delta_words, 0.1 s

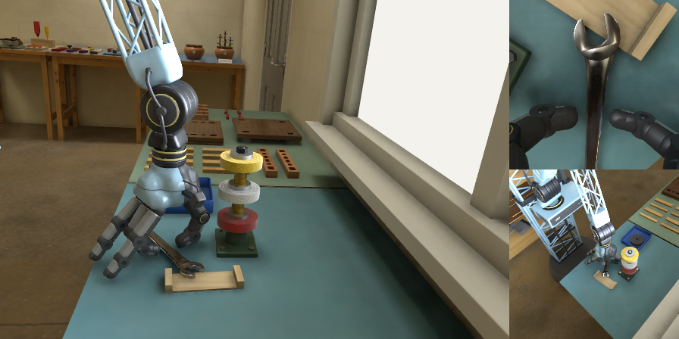R -133 432 708, -1 100 0, -77 -1 -64, 34, tips 0 -30 158, 30 122 159, 0 27 160, -30 125 157. Camera 441, 3 34 94, 100 -8 0

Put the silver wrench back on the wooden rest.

R right 0 close 9t500504500i500503498m500496500r500501500
